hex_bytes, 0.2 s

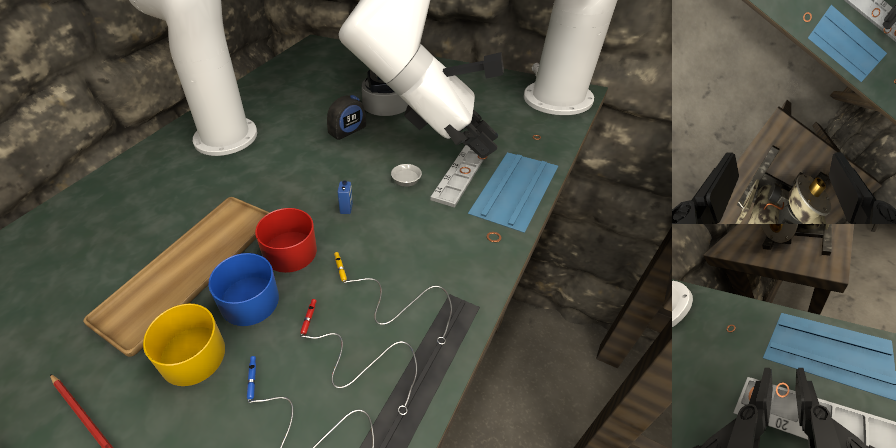R 201 423 625, 71 68 -20, -28 1 -96, 25. L 423 240 415, -14 99 -7, -5 7 100, 89. Camera 470, -6 69 72, 100 9 0

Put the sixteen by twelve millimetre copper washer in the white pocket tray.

7EC7FA811800800800B88800800800800800800000
